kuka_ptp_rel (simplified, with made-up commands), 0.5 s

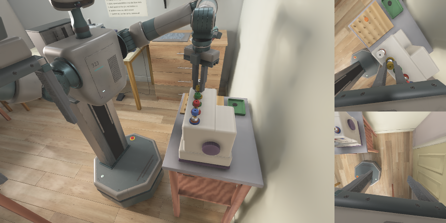R joints -3 122 30 107 -50 102 -149, 404 -447 472, 0 0 -100, 0 -100 0, 128. L joints 110 27 -92 105 -71 92 -30, 548 77 298, 0 0 -100, 95 -31 0, 24. Torso joints 626. Base. Camera 710 -507 693, -37 66 -66, 90 43 -7

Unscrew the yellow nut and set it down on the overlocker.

R: PTP_REL {A1 -0.02, A2 0.05, A3 0.02, A4 -0.07, A5 0.03, A6 0.03, A7 -0.03}
L: PTP_REL {A1 4.89, A2 -0.65, A3 -6.58, A4 0.00, A5 3.09, A6 -4.83, A7 54.20}
L: GRIP(19.2)
